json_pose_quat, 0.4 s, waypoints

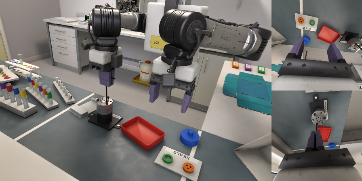R 661 29 173, 0 0 -100, -100 -2 0, 3. L 681 247 189, 0 0 -100, 3 -100 0, 72. Base. Camera 1070 363 414, -78 -43 -46, -51 86 6
{"right": {"position": [0.661, 0.029, 0.173], "rotation": [0.001, -0.713, 0.701, -0.002], "gripper": 0.003}, "left": {"position": [0.681, 0.247, 0.189], "rotation": [0.000, 1.000, 0.016, 0.002], "gripper": 0.072}, "base": [0.000, 0.000, 0.000]}

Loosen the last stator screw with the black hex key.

{"right": {"position": [0.661, 0.029, 0.172], "rotation": [0.001, -0.347, 0.938, 0.000], "gripper": 0.000}}
